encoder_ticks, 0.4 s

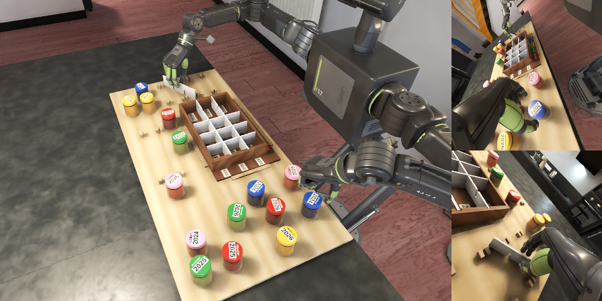R joints 115 85 -113 100 105 -51 -19, 473 -410 57, 8 5 -100, 87 48 9, 13, tips 15 32 124, 24 61 126, 6 61 125, -10 41 66, -21 39 60. L joints 88 87 -70 123 122 -75 -36, 327 273 114, 0 1 -100, -27 96 0, 39, tips 15 -10 124, 15 -84 125, 6 -44 74, -10 -40 66, -21 -39 60. Torso joints 374. Base. Camera 741 654 759, -29 -65 -70, -92 40 0
3360,3016,759,3181,3245,1465,1832,13,15,32,124,24,61,126,6,61,125,-10,41,66,-21,39,60,3054,3033,1255,3449,3431,1191,1638,39,15,-10,124,15,-84,125,6,-44,74,-10,-40,66,-21,-39,60,374,0,0,2048

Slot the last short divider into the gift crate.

3350,3016,755,3180,3244,1479,1827,0,15,41,125,24,51,126,6,51,126,-10,40,65,-21,39,59,3054,3033,1255,3449,3431,1191,1638,39,15,-9,124,15,-84,125,6,-43,74,-9,-40,66,-21,-40,59,374,0,0,2048
